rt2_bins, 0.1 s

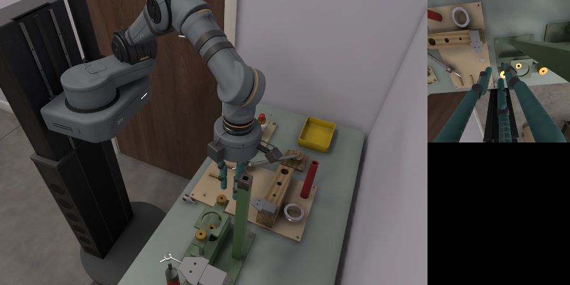R 520 -89 184, 0 -1 -100, 53 -85 1, 34. Base. Camera 654 -574 805, -26 68 -68, 93 36 0

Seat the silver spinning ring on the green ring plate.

0 143 135 120 128 128 141 194 128 128 128
